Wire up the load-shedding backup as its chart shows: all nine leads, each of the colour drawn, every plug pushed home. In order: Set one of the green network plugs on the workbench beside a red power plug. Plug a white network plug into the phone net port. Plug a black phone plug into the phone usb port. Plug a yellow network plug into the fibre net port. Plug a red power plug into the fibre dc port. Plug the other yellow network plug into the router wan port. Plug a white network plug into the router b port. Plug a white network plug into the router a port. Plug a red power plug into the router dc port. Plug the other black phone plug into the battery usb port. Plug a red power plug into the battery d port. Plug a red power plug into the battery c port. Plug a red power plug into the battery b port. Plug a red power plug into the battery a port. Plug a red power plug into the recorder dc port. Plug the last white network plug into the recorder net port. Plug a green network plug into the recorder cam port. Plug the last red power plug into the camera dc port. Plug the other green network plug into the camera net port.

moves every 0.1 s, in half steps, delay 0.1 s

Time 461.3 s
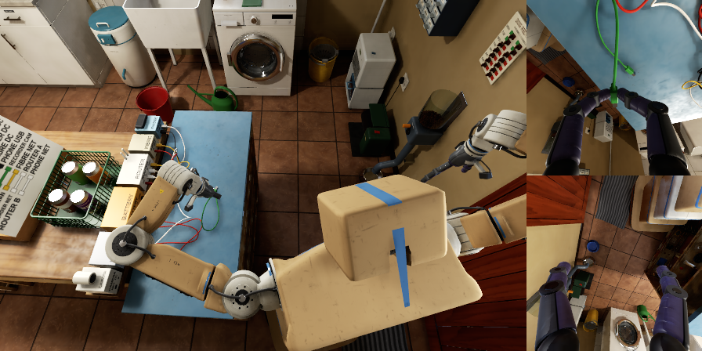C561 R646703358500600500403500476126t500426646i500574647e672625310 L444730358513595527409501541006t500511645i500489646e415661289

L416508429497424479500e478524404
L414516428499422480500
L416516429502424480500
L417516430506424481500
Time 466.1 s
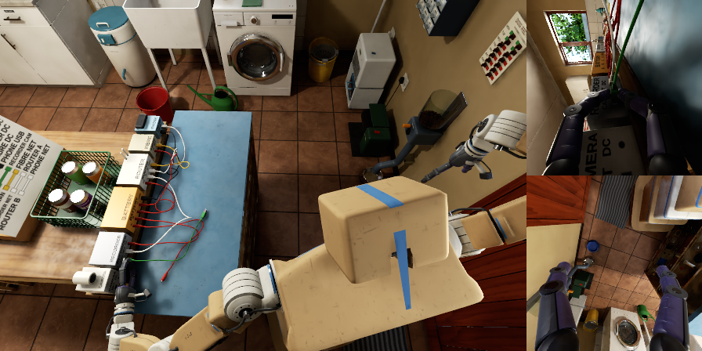C561 R646702358500600500403500476126t500426646i500574647e672625310 L368756301482511598502599489005t500512645i500490645e431713232

L486496501504498501500
hold
L498498499497500500500
hold
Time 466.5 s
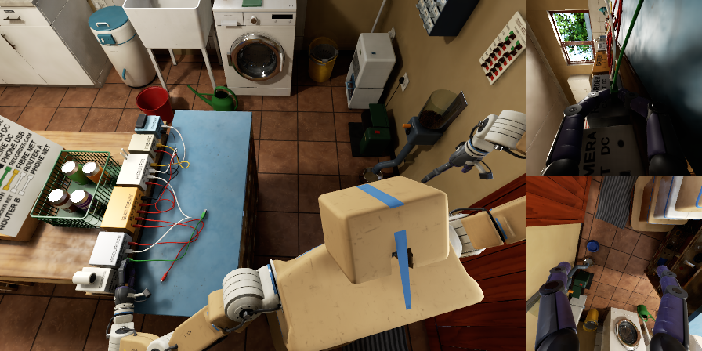C561 R646702358500600500403500476126t500426646i500574647e672625310 L368756301482509598502600491005t500512645i500490645e431713234

L500498500500500500500
hold
hold
hold
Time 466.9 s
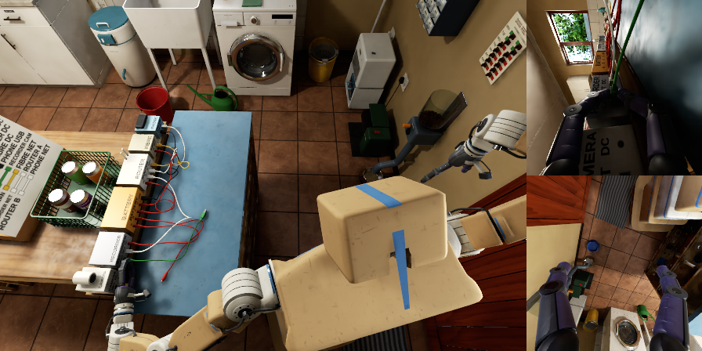C561 R645702358500600500403500476126t500426646i500574647e672625310 L368756302482510598502600491005t500512645i500490645e431713233

L496494499499498502500
L492494501500496503500
L489494501499496502500
L489494501497498500500
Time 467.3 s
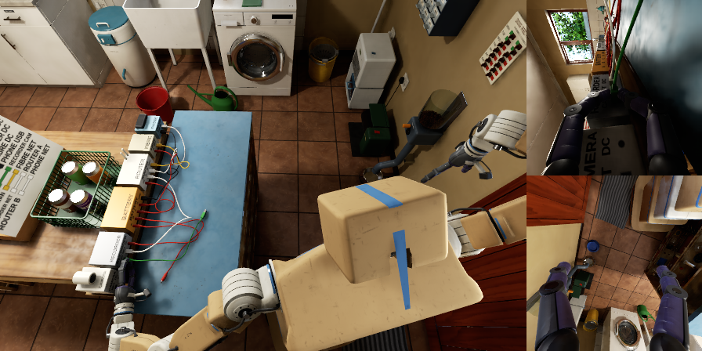C561 R646702358500600500403500476126t500426646i500574647e672625310 L367756302481510598502600490005t500512645i500490645e431714233

L490496502499500502500
L490496502503500503500
L492496501504498501500
L492496501504498501500
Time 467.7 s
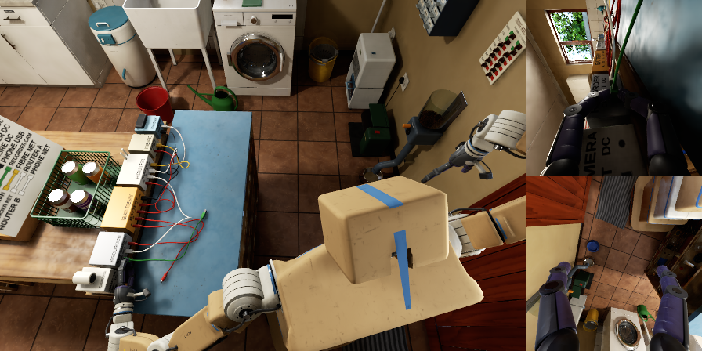C561 R646702358500600500403500476126t500426646i500574647e672625310 L367756302481510598502600490005t500512645i500490645e431713233

L491496498
L491494498499500502500
L493494499494500500500
L492494501494498500500
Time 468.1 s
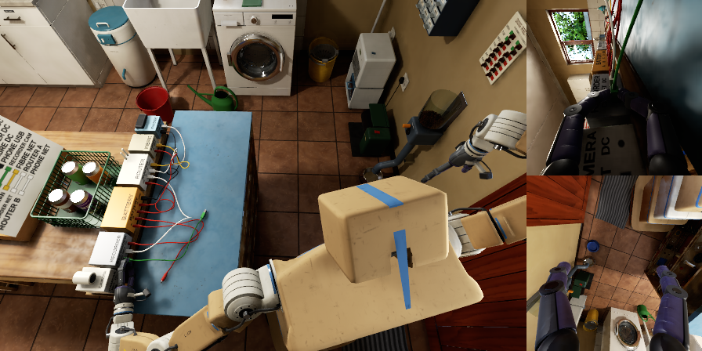C561 R646702358500600500403500476126t500426646i500574647e672625310 L367756302481510598502600490005t500512645i500490645e431713234

hold
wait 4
L490496499
hold
hold
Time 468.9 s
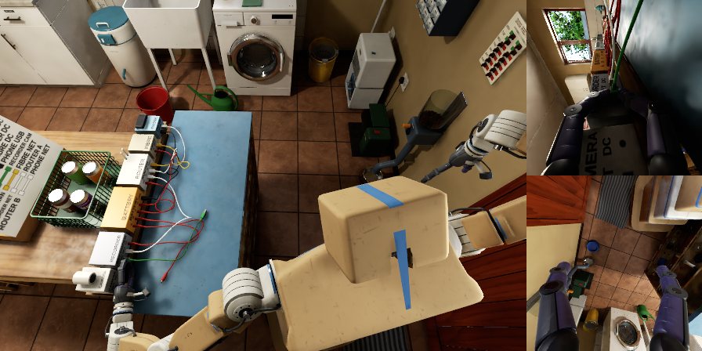C561 R646702358500600500403500476126t500426646i500574647e672625310 L367756302481512597502599489005t500512645i500490645e431713233

L493494499497500500500t500482491i500524488
L498494499494500498500t500494498i500509497
L498492499491500498500t500501500i500499500
L500490494489500498500t500503500i500497500
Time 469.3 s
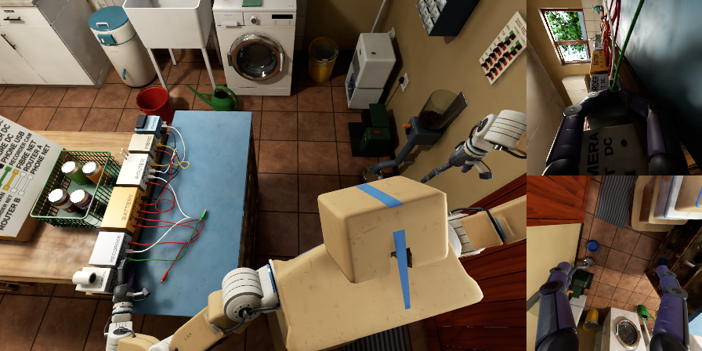C561 R645702358500600500403500476126t500426646i500574647e672625311 L367755302481515597503599486007t500513646i500490645e431712231

L501490487487500497500
L505492483486500498500
L510486477479502500500
L514482472469502502500i500498501
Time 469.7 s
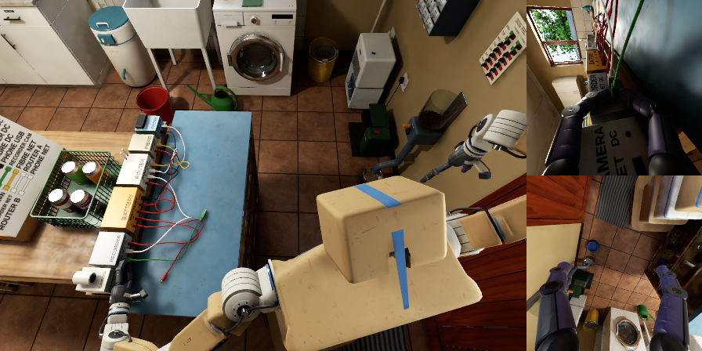C561 R645702358500600500403500476126t500426646i500574647e672625311 L367755299482525595505597475012t500516646i500487645e432710227

L514476478466502505500t500501500i500497501
L513474488469502508500i500497501
L514474493467504511500
L515472495461504511500i500498501
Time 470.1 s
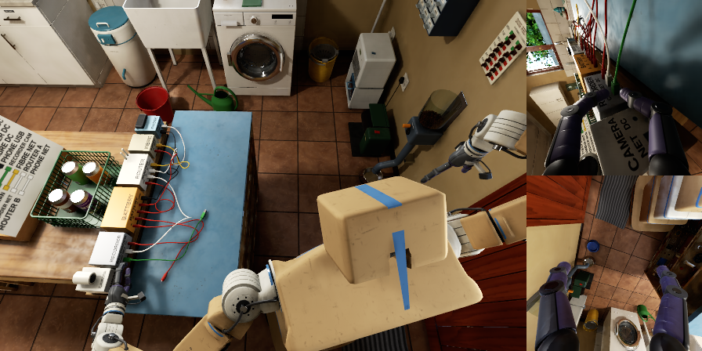C561 R645702358500600500403500476126t500426646i500574647e672625311 L370751295482546587500588453015t500517646i500485646e435702219

L517470496460502510500
L520468496455500509500t500501500i500498500
L523470501447500509500i500499500
L526472507438502507500t500502500i500498500e450430533
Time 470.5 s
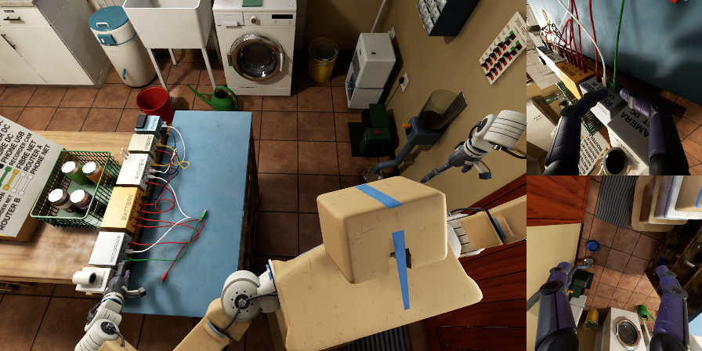C561 R645702358500600500403500476126t500426646i500574647e672625311 L373746293478570568494568427018t500517646i500483647e434692215

L526472510431502506500i500499500e433430564
L525474508432500504500i500499500e428426586
Re500498500 L520480507446498504500i500499500e443438583
L517488507460498503500e461462572
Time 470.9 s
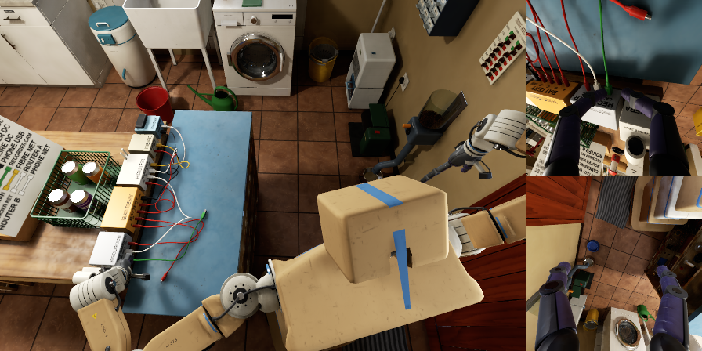C561 R645702358500600500403500476126t500426646i500574647e672624311 L378741294475592529491528404021t500519646i500482647e422677226

Re496502499 L514488505469500502500e469462566
L511490502473500500500e478458558
L510494501477500499500e484458552
L511496502483500501500e489468543
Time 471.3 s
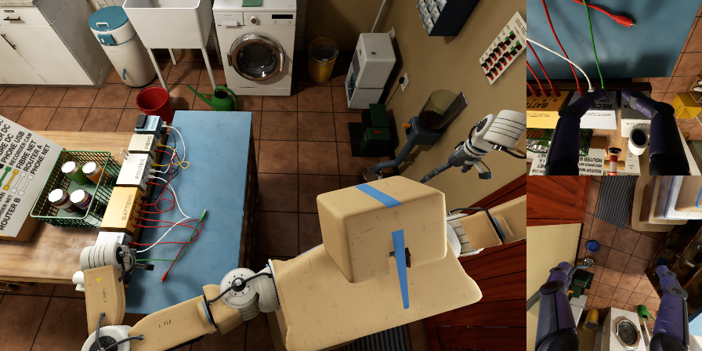C561 R645702358500600500403500476126t500426646i500574647e672624310 L380739295473596508491506401021t500519646i500481647e415668239

L507496501490500502500e495482524
hold
hold
hold
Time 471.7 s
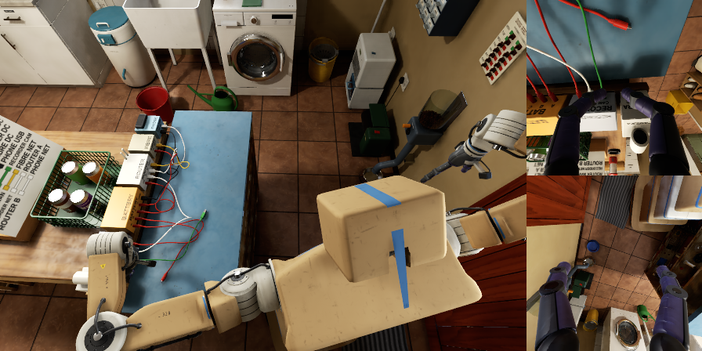C561 R645702358500600500403500476126t500426646i500574647e672625310 L381739295472596502491500400021t500519646i500481647e414663244

L503498497
hold
Lt500504502i500497501
Lt500518505i500482504
Lt500533505i500463504
Lt500545500i500457501
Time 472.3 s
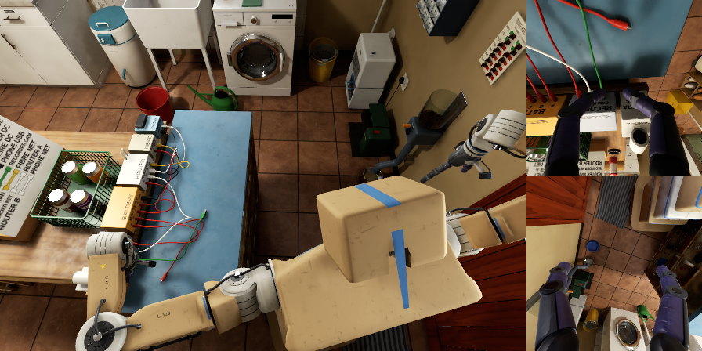C561 R645702358500600500403500476126t500426646i500574647e672625310 L381739295473596502491500400031t500525648i500477648e414663244

Lt500537496i500461496
hold
Lt500510497
hold
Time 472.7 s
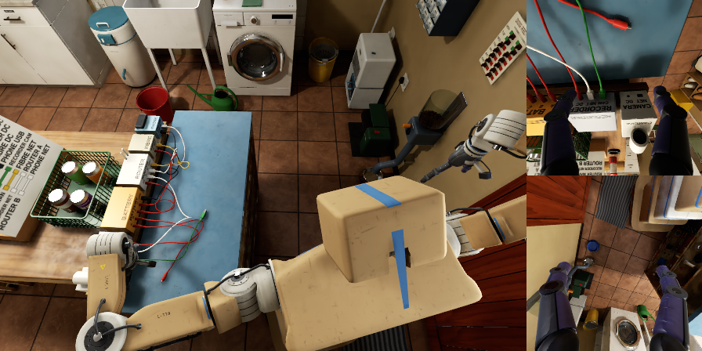C561 R645702358500600500403500476126t500426646i500574647e672625310 L381739295473596502491500400124t500571648i500430648e414663244

Lt500502499i500500499
L504498498500496500500t500488500i500511500
L506500500500492500500
L508502499500490500500t500489499i500511499
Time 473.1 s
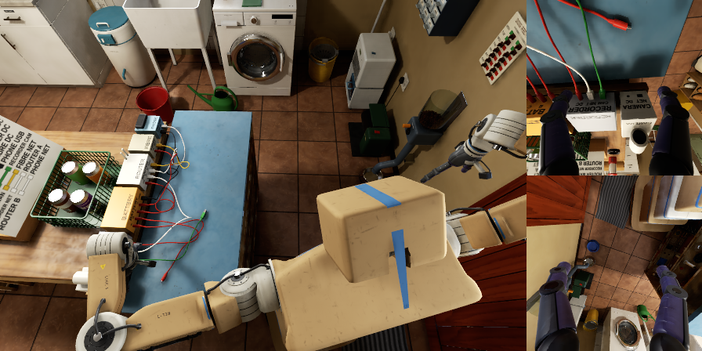C561 R645702358500600500403500476126t500426646i500574647e672625310 L381739295473596502492500400126t500572647i500430647e414663244

L508502499500488500500t500493499i500510499
L511502499501486498500t500494500i500511500
L513504501501482498500t500494500i500512500
L514506499500480500500t500494500i500512499
